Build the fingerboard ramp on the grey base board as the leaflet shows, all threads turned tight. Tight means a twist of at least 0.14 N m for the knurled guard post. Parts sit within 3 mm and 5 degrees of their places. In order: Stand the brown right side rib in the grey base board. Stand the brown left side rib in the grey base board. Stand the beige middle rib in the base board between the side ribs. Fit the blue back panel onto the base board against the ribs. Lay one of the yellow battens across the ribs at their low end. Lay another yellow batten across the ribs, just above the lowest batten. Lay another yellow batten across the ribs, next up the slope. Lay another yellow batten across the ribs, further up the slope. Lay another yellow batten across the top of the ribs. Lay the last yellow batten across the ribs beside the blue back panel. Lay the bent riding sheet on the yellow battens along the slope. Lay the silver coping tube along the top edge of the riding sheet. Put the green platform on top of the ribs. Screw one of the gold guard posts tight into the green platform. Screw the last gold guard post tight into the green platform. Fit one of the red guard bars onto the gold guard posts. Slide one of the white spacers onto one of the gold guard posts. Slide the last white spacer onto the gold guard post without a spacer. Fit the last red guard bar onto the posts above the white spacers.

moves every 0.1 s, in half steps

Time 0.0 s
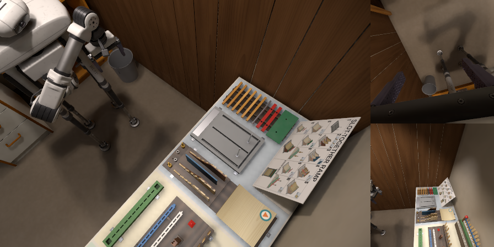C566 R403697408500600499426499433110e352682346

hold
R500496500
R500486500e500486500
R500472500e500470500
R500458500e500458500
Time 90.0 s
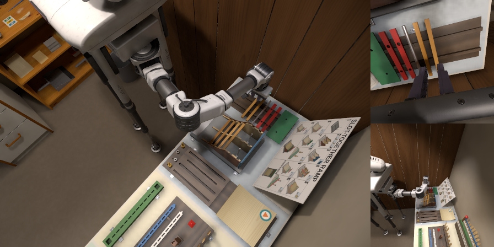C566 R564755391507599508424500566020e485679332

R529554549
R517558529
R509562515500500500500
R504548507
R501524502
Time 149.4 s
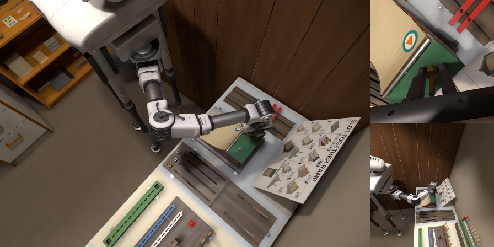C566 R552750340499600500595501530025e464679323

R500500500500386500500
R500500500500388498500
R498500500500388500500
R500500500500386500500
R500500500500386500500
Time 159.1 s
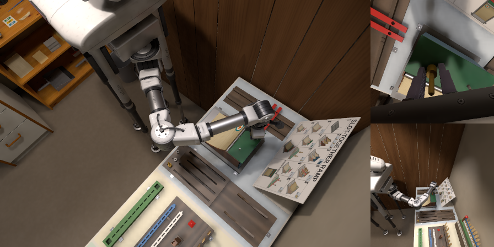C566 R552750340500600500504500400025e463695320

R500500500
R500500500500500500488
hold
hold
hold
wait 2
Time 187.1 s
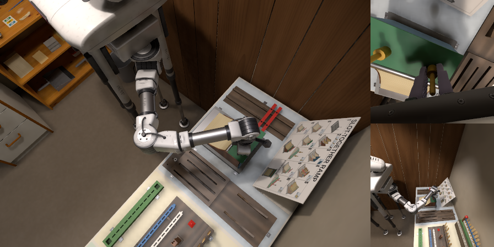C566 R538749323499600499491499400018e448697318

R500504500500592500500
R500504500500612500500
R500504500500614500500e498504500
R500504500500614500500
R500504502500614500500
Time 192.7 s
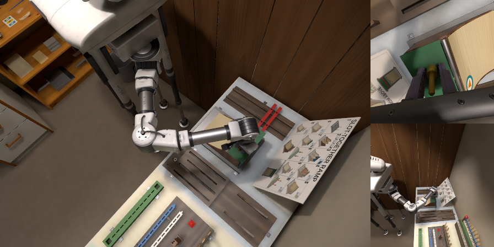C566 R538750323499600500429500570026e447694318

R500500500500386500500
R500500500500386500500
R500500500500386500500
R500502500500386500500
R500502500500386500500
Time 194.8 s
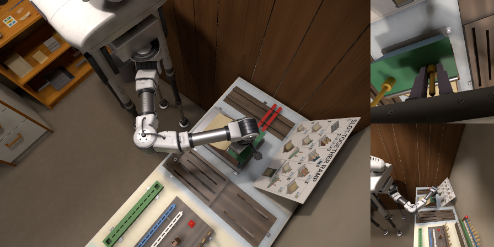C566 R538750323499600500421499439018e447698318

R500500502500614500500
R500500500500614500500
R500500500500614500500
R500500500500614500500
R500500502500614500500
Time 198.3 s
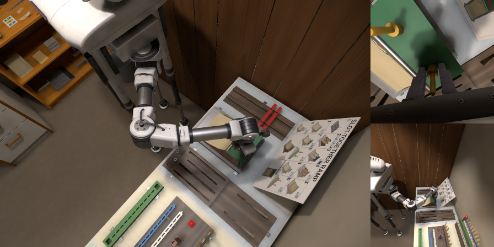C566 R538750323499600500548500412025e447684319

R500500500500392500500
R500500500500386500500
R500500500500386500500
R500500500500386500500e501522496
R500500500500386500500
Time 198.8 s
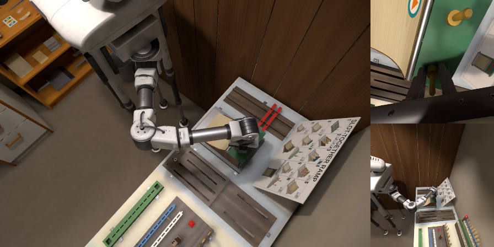C566 R538750323499600500600501495025e447688319

R500500500500386500500
R500500500500386500500
R500500500500386500500
R500500500500386500500
R500500500500386500500
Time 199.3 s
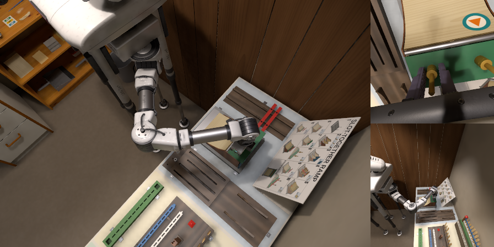C566 R538750323499600500555501584025e447691318

R500500500500386500500
R500500500500386500500
R500500500500386500500
R500500500500384500500e502518499
R500500500502384500500
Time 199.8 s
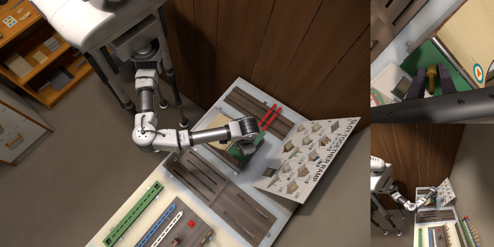C566 R538750323499600499455500589025e447694318

R500502500502386500500
R500500500500386500500
R500500500500386500500
R500500500500386500500
R500500500500386500500
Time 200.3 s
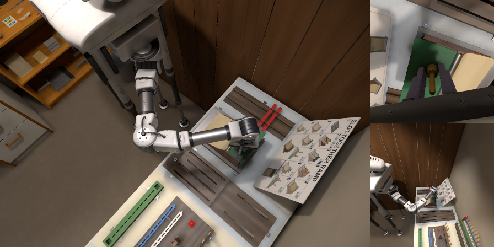C566 R538750323499600499400499505025e447696318

R500500500500386500500
R500500500502386500500
R500500500502386500500
R500500500500386500500
R500500500500386500500
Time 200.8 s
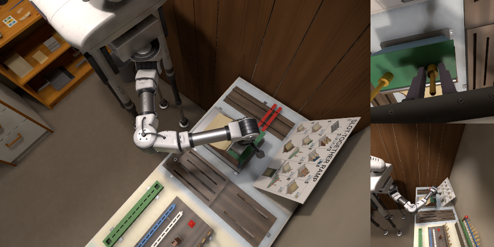C566 R538750323499600500445499416025e447697318

R500500500500394500500
R500500500500432500500
R500500500500474500500
hold
R500500500500500500488
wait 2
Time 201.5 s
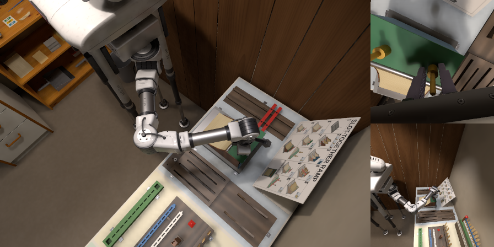C566 R538750323499600500493499400025e447698318

hold
hold
hold
R500500500500508500500
R500500500500546500493e498508500
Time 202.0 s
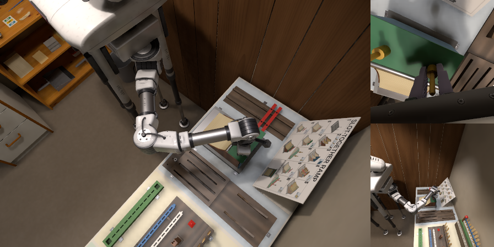C566 R538750323499600499491499400018e447698318

R500500500500588500504
R500500500500610500500
R500500502500614500500
R500500500500614500500
R500500500500614500500
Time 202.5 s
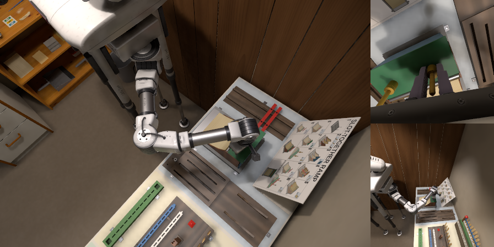C566 R538750323499600500415499447018e447697318

R500500500500614500500
R500500500500614500500
R500500502500614500500
R500500502500616500500e500500500
R500500502500616502500
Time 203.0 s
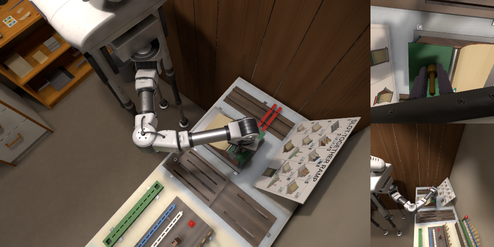C566 R538750323499600500412500548018e447695318

R500500500500614502500
R500498500500614500500
R500498502500614500500
R500498502500614500500
R500498502500614500500
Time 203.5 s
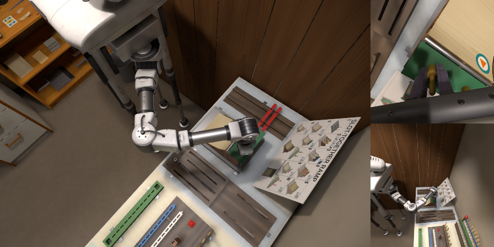C566 R538750323499600500497500600018e447693318

R500498502500614500500
R500498502500614502500e504494501
R500498502500614502500
R500498502500614500500
R500498502500614500500
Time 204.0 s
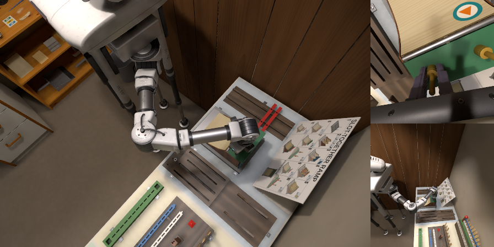C566 R538750323499600500585501553018e447691318

R500498502500614500500
R500498502500614500500
R501498502500614500500
R501498502500614502500e501488502
R501498502500614502500
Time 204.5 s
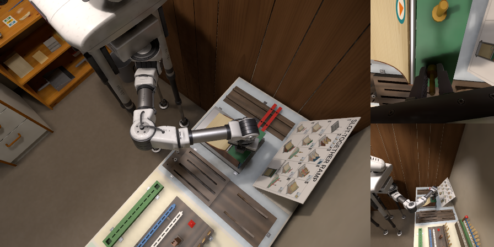C566 R538750323499600500588500453018e447687319

R500498502500614500500
R501498502500606500500
R501498502500568500500
R501498502500526500500
hold
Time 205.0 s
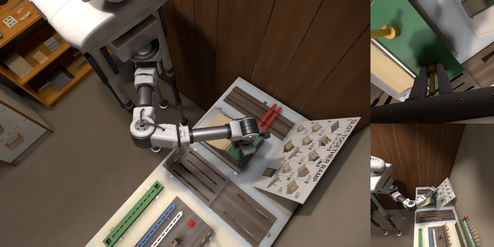C566 R537750323499600500535500406018e447683319

hold
R501498502500498500510
R501498502500498500507
hold
hold
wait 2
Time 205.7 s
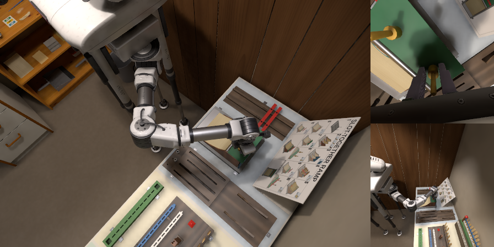C566 R538750324499600500535500406025e448683320

R499500498500492500500
R498500500500454500500
R500500500500412500500
R500500500500390500500e497522495
R500500500500386500500
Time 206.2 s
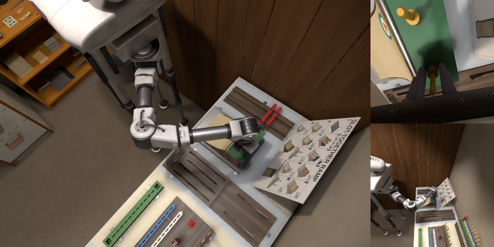C566 R538750323499600499578500437025e447686319

R500500500500386500500
R500500500500386500500
R500500500500386500500
R500500500500386500500
R500500500500386500500
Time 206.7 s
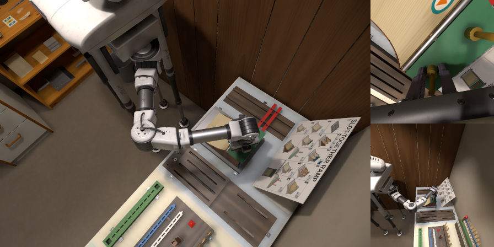C566 R538750323499600499593501536025e447689318

R500500500500386500500
R500500500500386500500e500518498
R500500500500386500500
R500500500500386500500
R500500498500386500500
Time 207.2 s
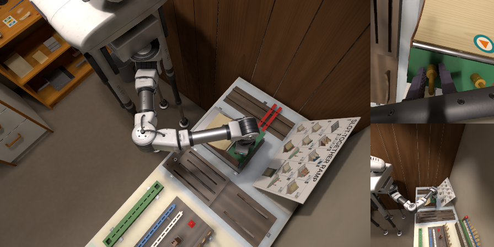C566 R538750323499600499516501599025e447693318

R500500500502386500500
R500500500502386500500
R500500500500386500500
R500500500500386500500
R500500500500386500500
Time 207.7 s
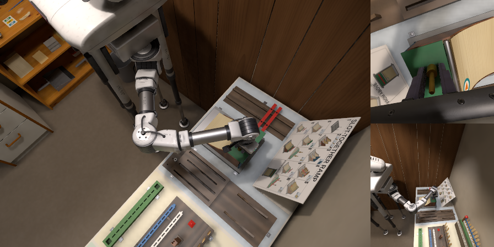C566 R538750323499600500423499563025e447695318

R500500500500386500500
R500500500500386500500
R500500500500386500500
R500500500500386500500
R500500500500386500500e498512500
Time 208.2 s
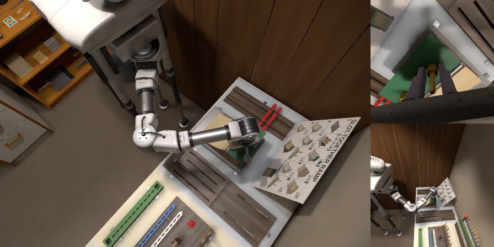C566 R538750323499600499406499465025e447696318

R500500500502386500500
R500502500502386500500
R500500500500386500500
R500500500500392500500
R500500500500432500500
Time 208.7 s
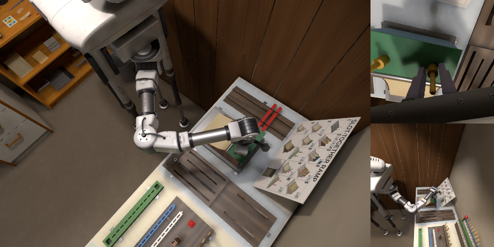C566 R538750323499600500482500402025e447698318

R500500500500474500500
hold
R500500500500500500488
hold
hold
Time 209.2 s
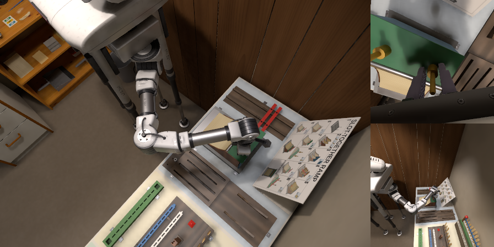C566 R538750323499600500493500400021e447698318

hold
hold
hold
R500500500500508500494
R500500500500546500500
R500500500500588500500
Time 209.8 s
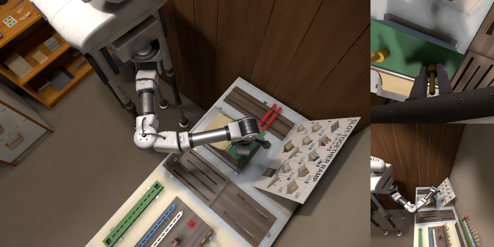C566 R538750323499600500480499402018e447698318

R500500502500610500500e498500500
R500500502500614500500
R500500502500614500500
R500500502500614500500
R500500502500614500500
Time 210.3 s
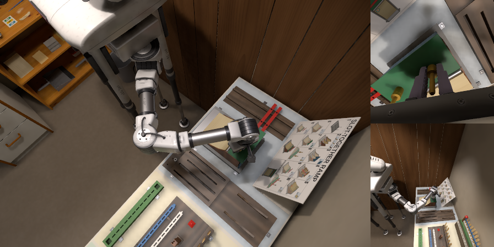C566 R538750323499600500406499466018e447697318

R500500502500614500500
R500500502500614500500
R500500502500614502500e500500500
R500500502500614502500
R500500502500614500500
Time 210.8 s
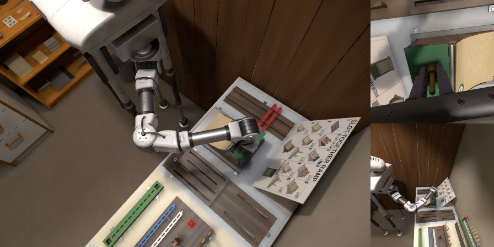C566 R538750323499600499424500565018e447696318

R500500502500614500500
R500498502500614500500
R500498502500614500500
R500498502500614500500
R500498502500614500500
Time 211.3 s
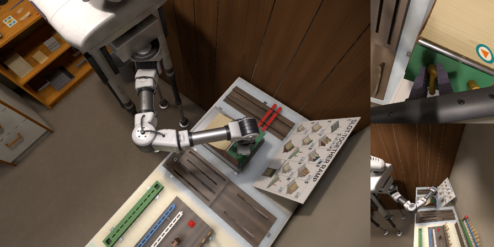C566 R538750323499600500518500598018e447693318

R500498502500614500500
R500498502500614500500e502496500
R500498502500614500500
R500498502500614500500
R500498502500616500500
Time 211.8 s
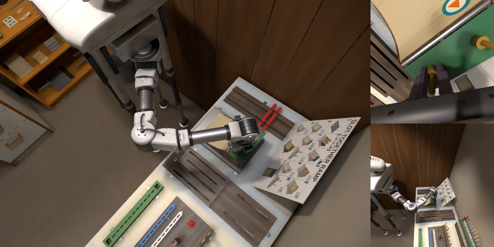C566 R538750323499600500594501534018e447691318

R500498502500616502500
R500498502500614502500
R500498502500614500500
R500498502500614500500
R500498502500614500500e501488502
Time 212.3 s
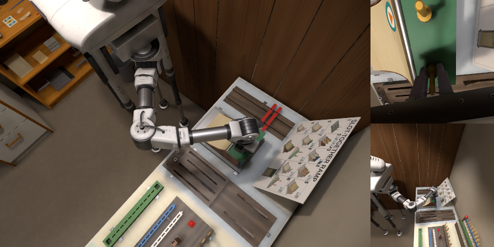C566 R538750323499600500576500435018e447686319

R501498502500606500500
R501498502500568500500
hold
R500498502500504500500
hold
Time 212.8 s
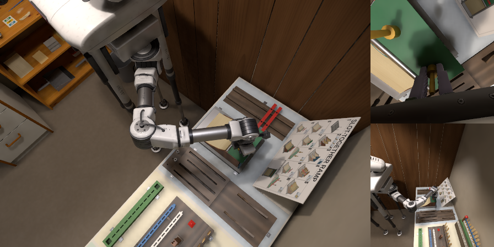C566 R538750323499600500535500406018e447684319

hold
R501498502500498500510
R501498502500498500507
hold
hold
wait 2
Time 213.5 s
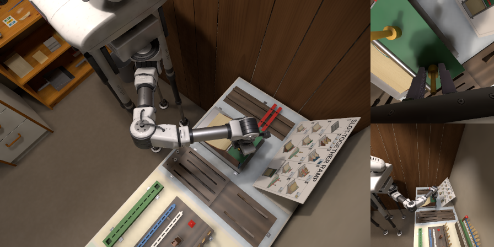C566 R538750324499600500535500406025e447684319

R499500498500492500500
R498500500500454500500
R500500500500412500500
R500500500500390500500
R500500500500386500500
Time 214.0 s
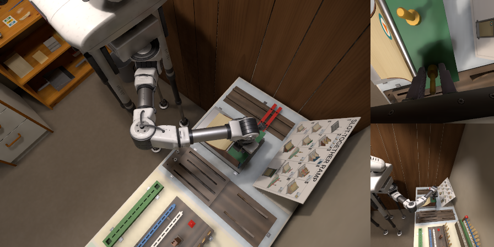C566 R538750323499600500578500437025e447686319

R500500500500386500500
R500500500500386500500
R500500500500386500500e499518498
R500500500500386500500
R500500498500386500500
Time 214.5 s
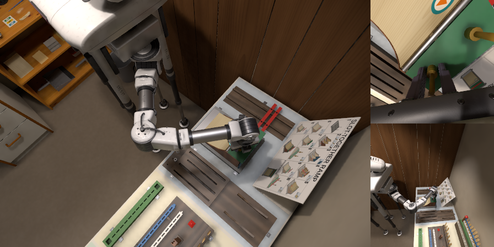C566 R538750323499600500593501536025e447690318

R500500498500386500500
R500500500500386500500
R500500502500386500500
R500500500500386500500
R500500500500386500500
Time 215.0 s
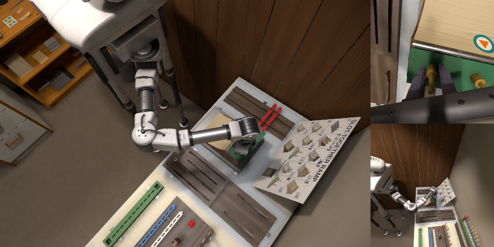C566 R538750323499600499516501599025e447693318

R500500500500386500500
R500500500500384500500
R500500500502386500500
R500500500502386500500e502516499
R500500500500386500500
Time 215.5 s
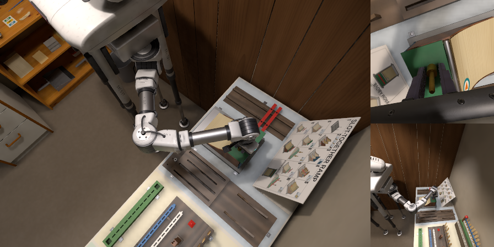C566 R538750323499600500423499563025e447695318

R500502500500386500500
R498502500500386500500
R500500500500386500500
R500500500500386500500
R500500500500386500500
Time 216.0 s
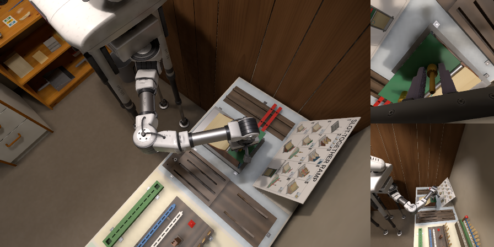C566 R538750323499600499406499465025e447697318

R500500500500386500500
R500498500500386500500
R500500500502386500500
R500500500500392500500e500510500
R500500500500432500500
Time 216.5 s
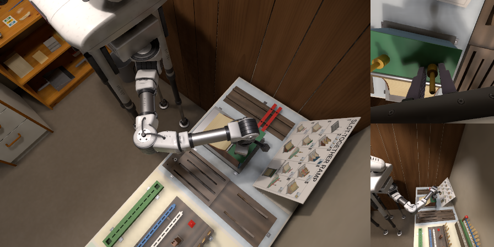C566 R538750323499600500482500402025e447698318

R500500500500474500500
hold
R500500500500500500487
hold
hold
hold
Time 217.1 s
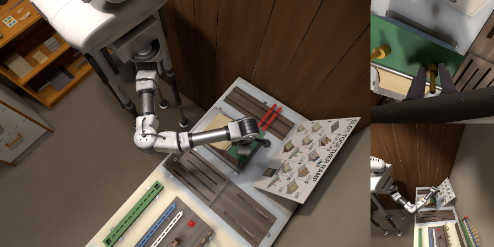C566 R538750323499600500493500400020e447699318

hold
hold
R500500500500508500500
R500500500500542500492
R500500500500580500500
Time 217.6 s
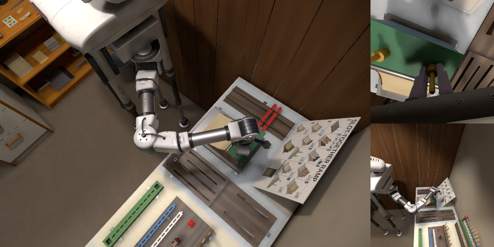C566 R538750323499600500481499402018e447698318

R500500500500600500500
R500500500500602500500
R500500502500602500500e500498500
R500500502500604500500
R500500500500604500500
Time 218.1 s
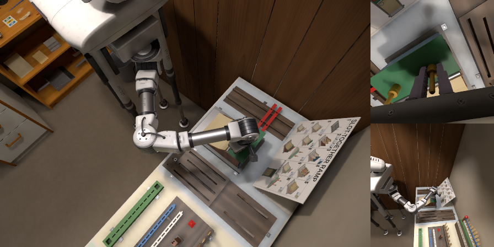C566 R538750323499600499410499456018e447697318

R500500500500604500500
R500500500500604500500e500498500
R500500502500604500500
R500500500500604500500
R500500500500604500500
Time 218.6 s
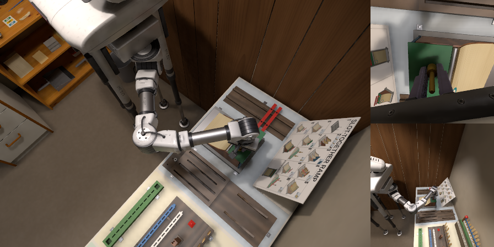C566 R538750323499600499412500547018e447696318

R500500500500604500500
R500500500500604500500e498498500
R498500500500604500500
R500500500500604500500
R500500502500604500500
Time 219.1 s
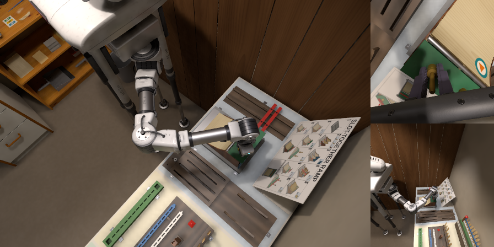C566 R538750323499600499486501599018e447694318

R500500502500598500500
R500500502500564500500
hold
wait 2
R500500500500500500510
R500500500500500500509
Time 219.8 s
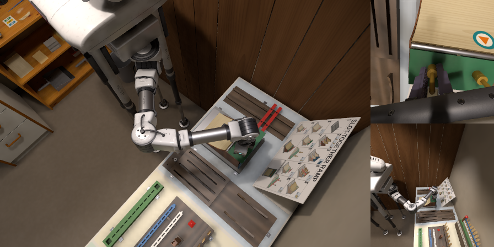C566 R537750323499600499533501594018e447692318

hold
hold
hold
hold
R500482500
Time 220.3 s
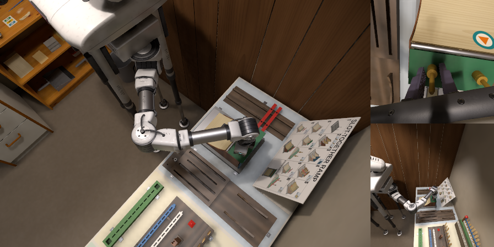C566 R537750323499600499533501594027e447692318

R500450500
R505420503500498500500
R512404511500492500500
R526414527500482500494
R546438547500468500500
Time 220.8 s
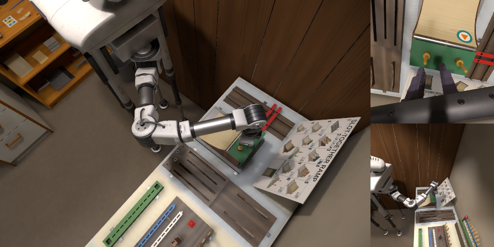C566 R541729327500600499524501597024e450683320

R563472561502458500500e571496512
R571506569500454500500e581514512
R571530569500452500500
R569538569500452500500
R569540569500454500500
